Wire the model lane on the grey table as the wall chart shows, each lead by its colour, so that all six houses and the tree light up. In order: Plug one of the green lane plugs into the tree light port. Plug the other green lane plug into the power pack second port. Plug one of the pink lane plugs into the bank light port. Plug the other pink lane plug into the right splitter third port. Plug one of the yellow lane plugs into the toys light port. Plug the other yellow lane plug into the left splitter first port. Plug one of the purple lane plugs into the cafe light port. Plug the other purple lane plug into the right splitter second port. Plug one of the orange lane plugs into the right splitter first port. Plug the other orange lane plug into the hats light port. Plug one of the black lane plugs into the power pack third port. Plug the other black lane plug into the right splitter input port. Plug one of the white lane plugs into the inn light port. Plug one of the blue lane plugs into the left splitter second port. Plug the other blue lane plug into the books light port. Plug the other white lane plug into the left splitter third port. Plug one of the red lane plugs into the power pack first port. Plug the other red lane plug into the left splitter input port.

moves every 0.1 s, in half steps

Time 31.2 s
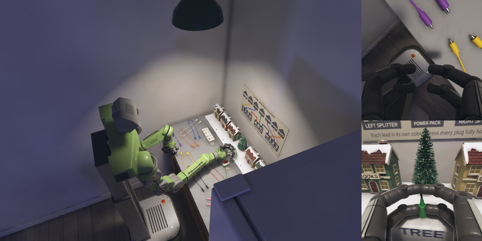C546 R573861524589510544544499410000t519494632i518504631m482511630r482490630e461843444 L452870527501600500594499467017t518517631i518483631m482483630r482517631e381830505

hold
R496506498t500518484i500476479m500475482r500524482
R499500498500500500500t500504493i500491490m500488492r500511492
Rt500490498i500510499m500504500r500495500
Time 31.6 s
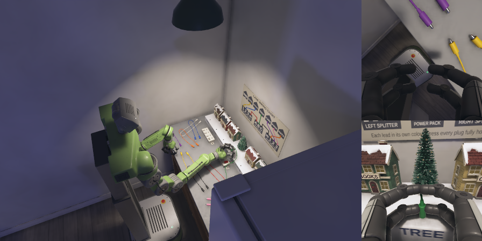C546 R573861523589510544544499410000t519493631i518504629m482511629r482489629e461843444 L452870527501600500594499467017t518517631i518483631m482483630r482517631e381830505

R499500498t500485500i500517500m500509501r500490501
R494496497t500486502i500518502m500511501r500489501
R484490493t500493500i500510501m500508501r500492501
R473478486500502500500i500503501m500503501r500497501
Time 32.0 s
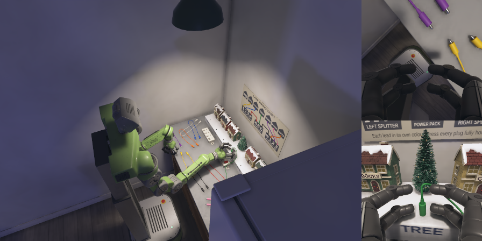C546 R571860523589510544544499410026t519479631i518520630m482522630r482479630e460844443 L452870527501600500594499467017t518517631i518483631m482483630r482517631e381830505

R466458481t500500499m500499500
R464442477498508504500t500501500m500499500r500501500
R465434476496516509500
R463436473494526517500
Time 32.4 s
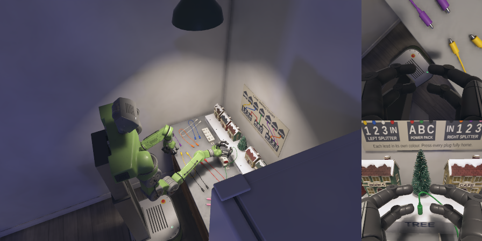C546 R564848517592515536536499407025t519480630i518520631m482521631r482479631e454842439 L452870527501600500594499467017t518517631i518483631m482483630r482517631e381830505

R459444466493538523500
R452458454491548533500
R445472442495552542500
R435486429498552552500
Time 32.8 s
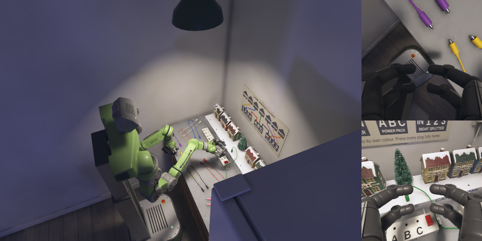C546 R553841506591541504504500400025t519480630i518520631m482521631r482479631e452836443 L452870527501600500594499467017t518517631i518483631m482483630r482517631e381830505

R425502419500548560500
R416514412504538562500
R414522409509528562500
R411526408511522558500
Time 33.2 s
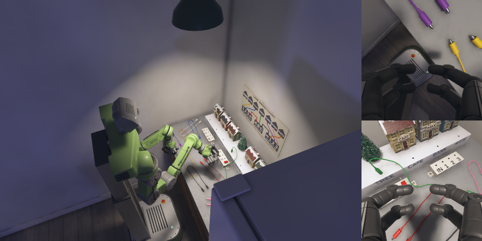C546 R537845489568572488483500401025t519480630i518520631m482521631r482479631e451830441 L452870527501600499594499467017t518517631i518483631m482483630r482517631e381830505

R409528407512516556500
R409530407510514552500
R409530407509512548500
R410530409510512541500
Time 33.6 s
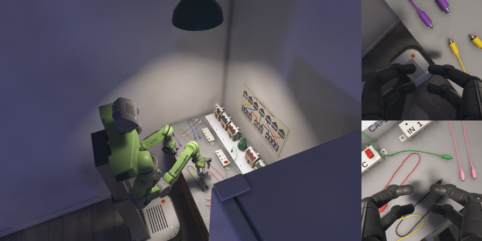C546 R514852468534594492474501404025t519480630i518520631m482521631r482479631e444827428 L452870527501600500594499467017t518517631i518483631m482483630r482517631e381830505

R408530410509512539500e445494442
R407532408509514534500
R407536408508514533500
R414548416507514528500
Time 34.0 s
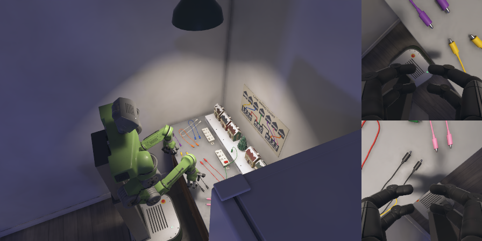C546 R494859449511599498465502406025t519480630i518520631m482521631r482479631e429826415 L452870527501600500594499467017t518517631i518483631m482483630r482517631e381830505

R426558430505512525500
R447558450503510517500
R471552471501508509500
R490534487
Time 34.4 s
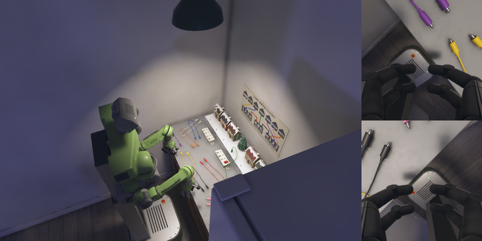C546 R485870440501600500460501409025t519480630i518520631m482521631r482479631e417830411 L452870527501600500594499467017t518517631i518483631m482483630r482517631e381830505

hold
hold
hold
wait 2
R500502500
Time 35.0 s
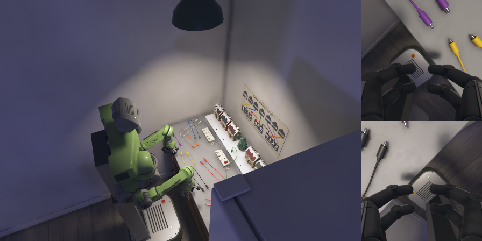C546 R485871440501600500459500409025t519480630i518520631m482521631r482479631e417831411 L452870527501600500594499467017t518517631i518483631m482483630r482517631e381830505

R501502502
hold
hold
hold
B500495500
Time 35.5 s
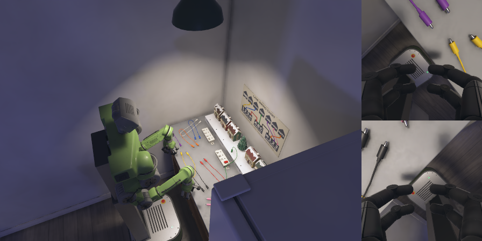C546 R485871440501600500459500409025t519480630i518520631m482521631r482479631e417831411 L452870527501600500594499467017t518517631i518483631m482483630r482517631e381830505

B499483500
B499468500
B498457500
B498453500
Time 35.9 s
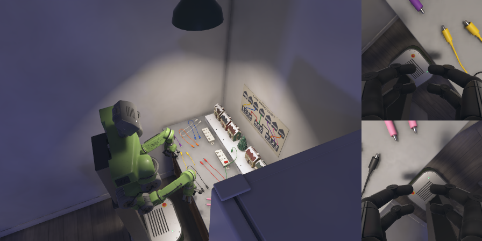C546 R488871430501600499459500409025t519480630i518520631m482521631r482479631e420831400 L455870517501600499594499467017t518517631i518483631m482483630r482517631e385830494

R500502493 B498457500
B499468500
B499485500
hold
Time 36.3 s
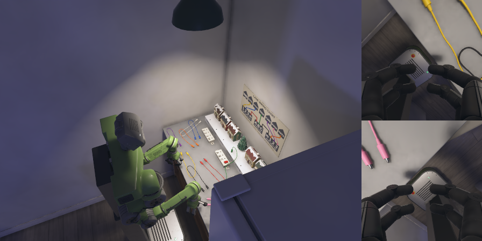C546 R493872414500600501459501409025t519480630i518520631m482521631r482479631e425831386 L460870501500600501594500466017t518517631i518483631m482483630r482517631e389830480

hold
hold
hold
hold
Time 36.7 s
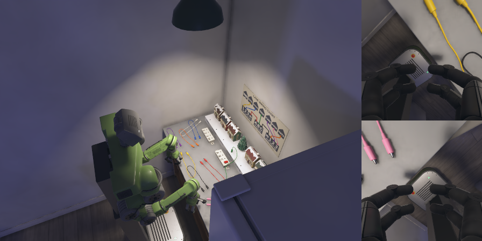C546 R492871417501600499459500409025t519480630i518520631m482521631r482479631e425831387 L459870504501600499594499467017t518517631i518483631m482483630r482517631e389830481

hold
hold
hold
hold
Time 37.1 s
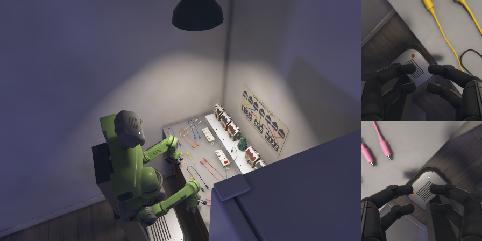C546 R493872416501600500459500409025t519480630i518520631m482521631r482479631e425831387 L460870503501600500594499467017t518517631i518483631m482483630r482517631e389830481

L514498501
L536494498500502500500
L564490490500504500500
L587488482500504500500
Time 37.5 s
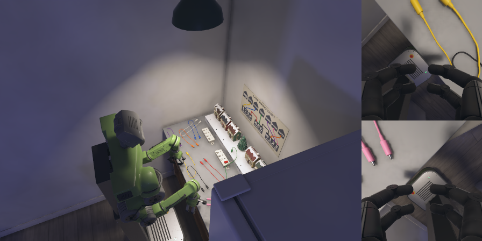C546 R492871416501600500459500409025t519480630i518520631m482521631r482479631e425831387 L467869502500600500594499465017t518517631i518483631m482483630r482517631e396830484

Re500502500 L601488471500506500500e588486523
L606488459499506498500
L604488448499506498500
Re500502500 L600490441501506497500e592488499
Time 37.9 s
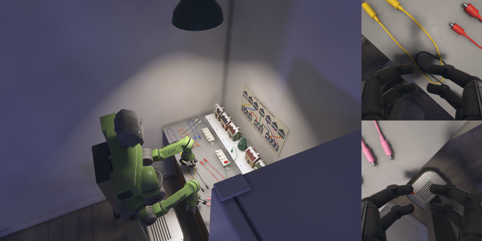C546 R493872417501600500459500409025t519480630i518520631m482521631r482479631e425831387 L489867494499600500592501461017t518517631i518483631m482483630r482517631e416828487

L599490435501506497500
L597492432498506497500
L593496429498506497500
L589498427498506497500
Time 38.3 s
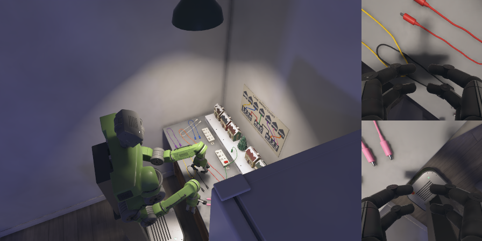C546 R493872416501600500459500409025t519480630i518520631m482521631r482479631e425831387 L510866480499600500590501457017t518517631i518483631m482483630r482517631e437825484

L587500423498506497500
L583502421498506497500
L579506421501506497500
L575510422500506496500
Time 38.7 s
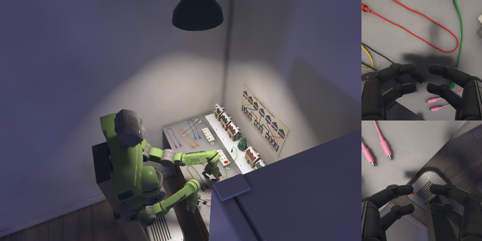C546 R493872416501600500459500409025t519480630i518520631m482521631r482479631e425831387 L528867464498600501588502453017t518517631i518483631m482483630r482517631e455820477

L567518424498506497500
L555522431498506497500
L537522448
L520518467498502497500
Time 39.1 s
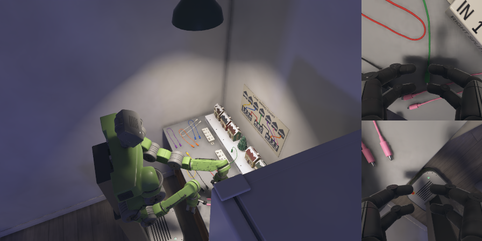C546 R493872416501600500459500409025t519480630i518520631m482521631r482479631e425831387 L541871449498600501586502450017t518517631i518483631m482483630r482517631e467815469

L508512486
L501504497
hold
hold
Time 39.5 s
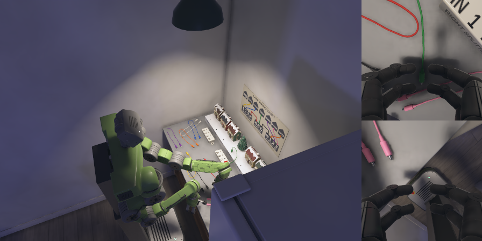C546 R493872416501600500459500409025t519480630i518520631m482521631r482479631e425831387 L542873447499600500586501449017t518517631i518483631m482483630r482517631e468815468

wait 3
L497498502
hold
L497498502
hold
hold
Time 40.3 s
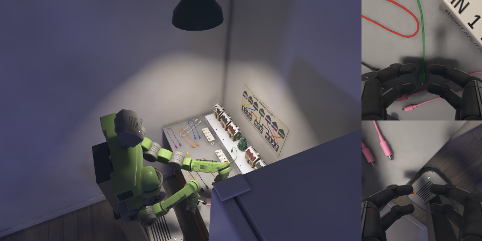C546 R493872416501600500459500409025t519480630i518520631m482521631r482479631e425831387 L542873447500600500586500450017t518517631i518483631m482483630r482517631e468815469

L498514497
L500532496501498497500
L501540497
L499538498
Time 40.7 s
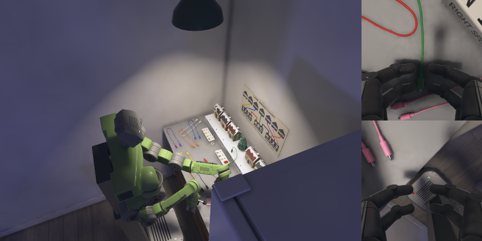C546 R493872416501600500459500409025t519480630i518520631m482521631r482479631e425831387 L542879447500600500587500450017t518517631i518483631m482483630r482517631e468817468

L497530499
L497522502
L498512501
L498508501
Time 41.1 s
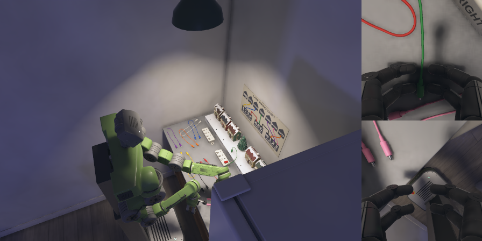C546 R493872416501600500459500409025t519480630i518520631m482521631r482479631e425831387 L542884447500600500587500450017t518517631i518483631m482483630r482517631e468819468

hold
hold
Lt500496500i500503500m500503500r500497500
Lt500494500i500505500m500505500r500495500
hold
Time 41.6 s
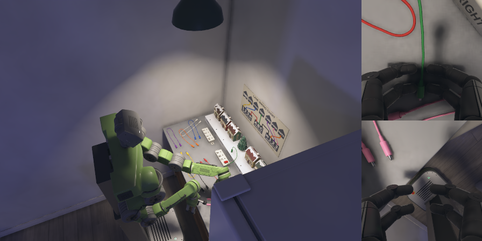C546 R493872416501600500459500409025t519480630i518520631m482521631r482479631e425831387 L542884447501600500587500450012t518513631i518486630m482486630r482514630e468819468

Lt500496500i500505500m500505500r500495500
Lt500497500i500505500m500499500r500501500
Lt500497500i500505500m500499500r500501500
Lt500496500i500505500
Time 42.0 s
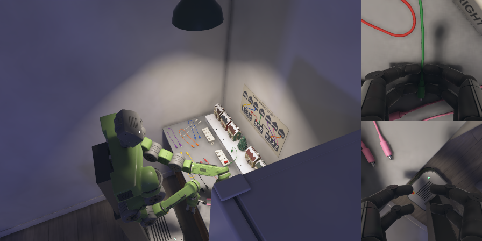C546 R493872416501600500459500409025t519480630i518520631m482521631r482479631e425831387 L542884447501600500587500450001t518509631i518491631m482486630r482513631e468819468

Li500505500
Lt500496500i500505500
Lt500496499i500506499
Lt500497497i500506496m500505497r500495497
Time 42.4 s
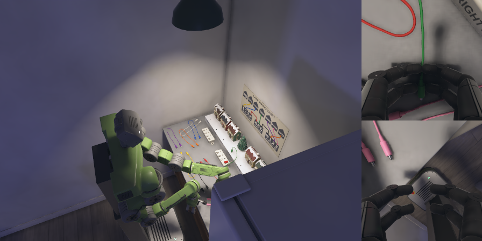C546 R493872416501600500459500409025t519480630i518520631m482521631r482479631e425831387 L542884447501600500587499450000t518507632i518493632m482486631r482514631e468819468

Lt500489491i500518487m500517490r500483490
Lt500483486i500526478m500526482r500474482
Lt500481484i500528475m500527480r500473480
Li500528476
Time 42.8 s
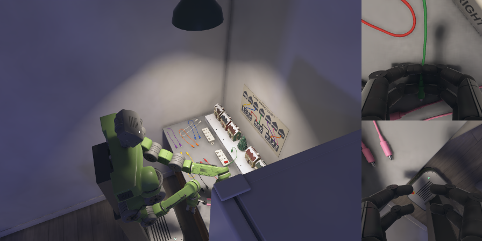C546 R493872416501600500459500409025t519480630i518520631m482521631r482479631e425831387 L542884447501600500587500450000t519506630i518494630m482489629r482510629e468819468

hold
hold
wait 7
L497482502
L497460502
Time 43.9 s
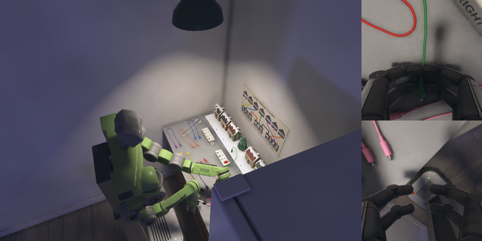C546 R493872416501600500459500409025t519480630i518520631m482521631r482479631e425831387 L542883447501600500587500450000t519506630i518494630m482489629r482510629e468819468

L498430508500502500500
L498408517502506499500
L501400537505510497500
L501402562509516495500
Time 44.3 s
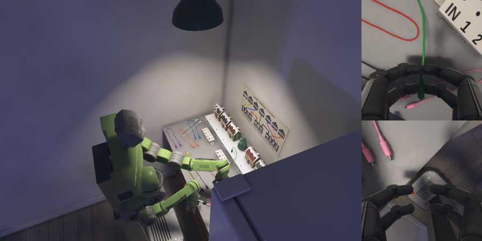C546 R493872416501600500459500409025t519480630i518520631m482521631r482479631e425831387 L542866451503600502585499447000t519506630i518494630m482489629r482510629e467814470

L500420588516520491500
L499438605524522486500
L498452615531522477500
L497458618535520473500
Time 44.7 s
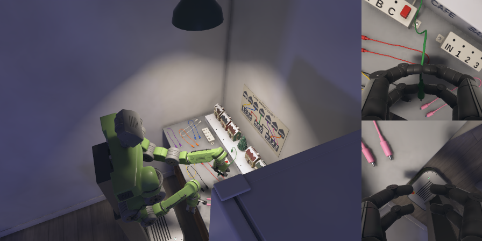C546 R493872416501600500459500409025t519480630i518520631m482521631r482479631e425831387 L543852472516598515575498434000t519506630i518494630m482489629r482510629e461814476

L495462619540518465500
L494468617543516459500t500481484i500528476
L494476612547512454500
L497484606547510449500
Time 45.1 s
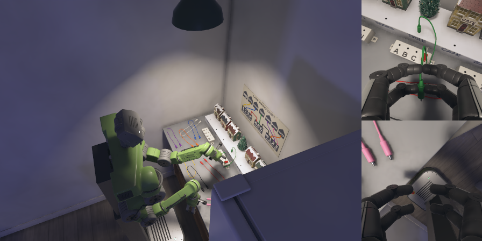C546 R493872416501600500459500409025t519480630i518520631m482521631r482479631e425831387 L543845497545581539567499425000t519506631i518494630m482489629r482510629e445825481

L502494594546514448500
L508504581543516447500
L518514566539520447500
L526522552535524449500
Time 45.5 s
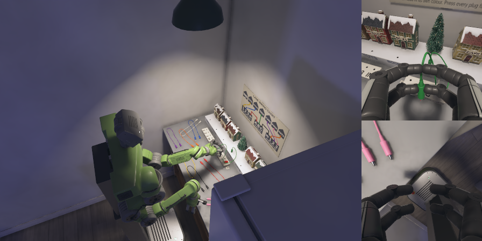C546 R493872416501600500459500409025t519480630i518520631m482521631r482479631e425831387 L546844515574545551557500418000t519506631i518494630m482489629r482510629e427840486

L531534537530528452500
L532544527523528456500
L527554519516524465500
L520558511512520472500
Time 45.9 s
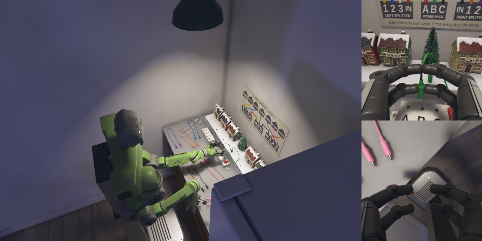C546 R493872416501600500459500409025t519480630i518520631m482521631r482479631e425831387 L554852522590512541542500409000t519506630i518494630m482489629r482510629e420847488

L511548503507514484500
L503532498
L497514499
L497504499499502498500
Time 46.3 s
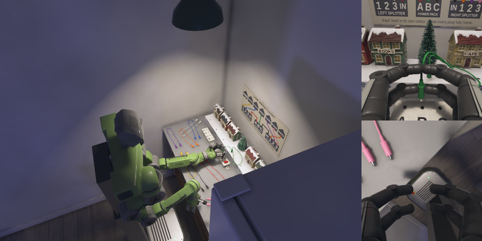C546 R493872416501600500459500409025t519480630i518520631m482521631r482479631e425831387 L556859522593504536536500407000t519506630i518494630m482489629r482510629e421850488

hold
L498500501500500500500
hold
L499498498
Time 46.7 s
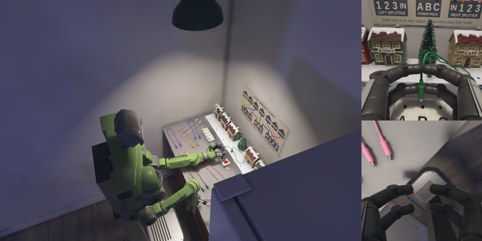C546 R493872416501600500459500409025t519480630i518520631m482521631r482479631e425831387 L556859522593504536536500407000t519506630i518494630m482489629r482510629e421851488

L499500498
L502510496503500501500
L504518495
L502520496503500501500
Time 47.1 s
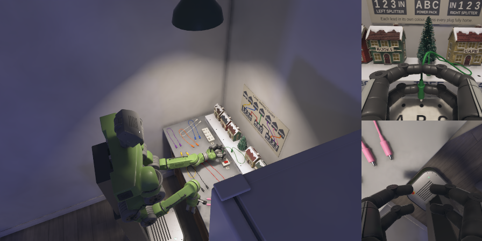C546 R493872416501600500459500409025t519480630i518520631m482521631r482479631e425831387 L556862521593504536536501407000t519506630i518494630m482489629r482510629e422851488

L499520498
L497520499
L497518499
L495524499498500501500
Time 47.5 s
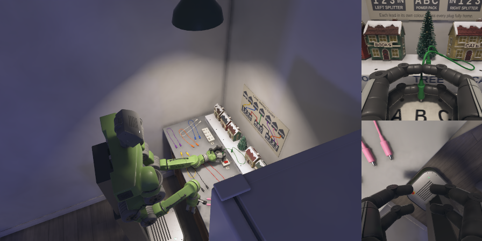C546 R493871416501600500459500409025t519480630i518520631m482521631r482479631e425831387 L557865521593503536536502407000t519506630i518494630m482489629r482510628e422852488

L495532499498500504500
L493538500498500508500
L493544500497500511500
L496540500496500509500
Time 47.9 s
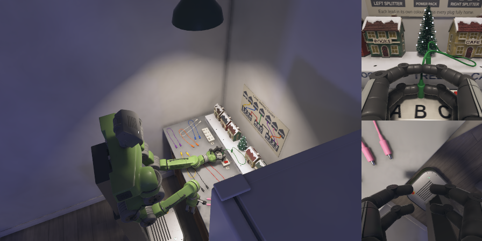C546 R492871416501600500459500409025t519480630i518520631m482521631r482479631e425831387 L556868521593506536536502407000t519506630i518494630m482489629r482510628e423851489

L496538500496500509500e495508499
hold
L496534500
L494520501
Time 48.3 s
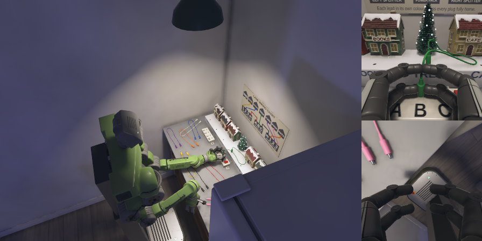C546 R492871416501600500459501409025t519480630i518520631m482521631r482479631e425832387 L556868521593508536536502407000t519506631i518494631m482488629r482510628e423852489

L494508501
L496506500
hold
hold
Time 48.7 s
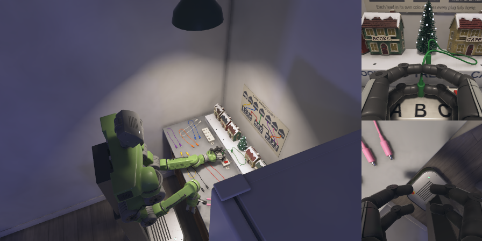C546 R493872416501600500459500409025t519480630i518520631m482521631r482479631e425832387 L556868521593510536536502407000t519506631i518495631m482489629r482510629e422852488

Rt500503500i500497500m500497500r500503500 L497504499i500527476m500526481r500475481
Rt500502499i500496498m500496498r500504498 L498500501t500489490i500518485m500518489r500483489
Rt500507496i500488494m500488494r500512494 Lt500504497i500499496m500503498r500498498
Rt500499500i500498500m500499500r500501500 L497500499t500513501i500486500m500492502r500509502
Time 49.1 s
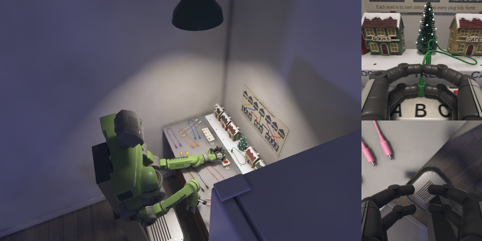C546 R493871416501600500459500409016t519483629i518515629m482516628r482484628e425832387 L556868521593510536536502407000t519508630i518494630m482488629r482511629e422852488

Rt500504499i500493498m500493498r500507498 L488496495t500514502i500484501m500490502r500511502
Rt500498502i500505503m500504503r500496503 L476484491t500511502i500485502m500490502r500511502
Ri500504502 L465462488501496502500t500503500i500494501m500495501r500505501
L460442487499492503500i500499500m500499500r500501500
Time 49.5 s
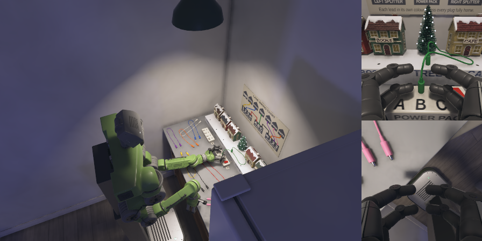C546 R493872416501600500459500409014t519484629i518513629m482514629r482486629e425832387 L553866520593511536536502407026t519521631i518479631m482479631r482521631e417851488

Rt500500501 L458428488496482509500m500501500r500499500
L457426490493470516500
L455436491487458521500
L452452493480450526500
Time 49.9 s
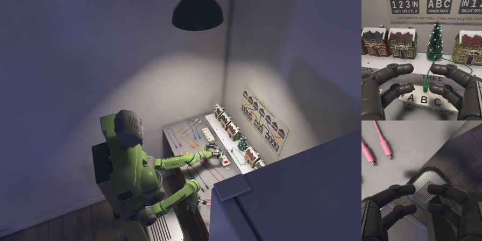C546 R492871416501600500459500409017t519483631i518516630m482517630r482483630e425832387 L543850518582523553554502416025t519521631i518479631m482479631r482521631e415848486

L446466495475448529500
L439478494470448532500
L424488493462450534500
L410498493453454534500
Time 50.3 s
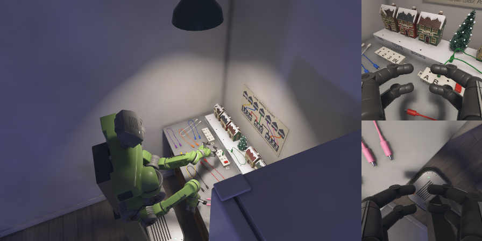C546 R493872416501600500459500409017t519483631i518517630m482517630r482483630e425832387 L528846517551552569580501440025t519521631i518479631m482479631r482521631e425843484

L396506489444464535500
R498498501 L382516485440472535500
R507490505500496500500 L377520484439480531500
R521482513500490500500 L379524483444484528500
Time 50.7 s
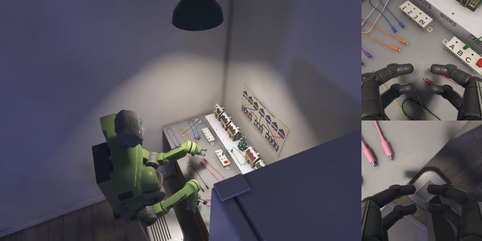C546 R493871417500600500460500408017t519483631i518517630m482517630r482483630e426831387 L504850513523585547590500456025t519521631i518479631m482479631r482521631e422836486

R546478524497484502500 L378526481450488525500
R570480533490480503500 L378528481455490522500
R585488543486478504500 L378532481460490519500
R593498548485478502500 L382540481465490516500
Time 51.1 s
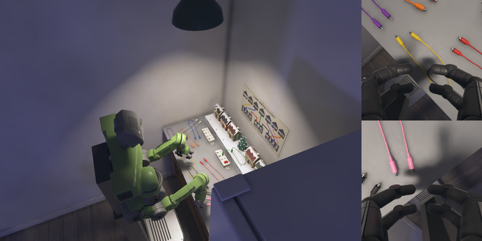C546 R507868423498600493473493404017t519483631i518517630m482517630r482483630e442826394 L477856508508598517593499462025t519521631i518479631m482479631r482521631e405830486

R591510544485480502500 L395554483471492514500
R581518539488482500500 L416562487478494513500e429494474
R558522528495486499500 L447558492486494508500e453496479
R535520516499490498500 L475544496
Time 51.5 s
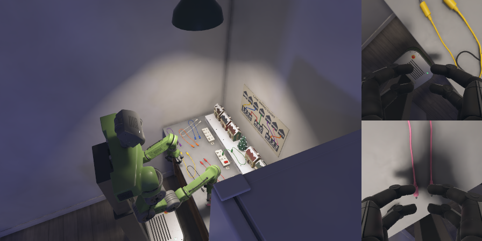C546 R524871431497599484486484402017t519483631i518517630m482517630r482483630e460825404 L460868504501600501594500466025t519521631i518479631m482479631r482521631e390830481

R514512508 L489524497
R504502502
hold
hold
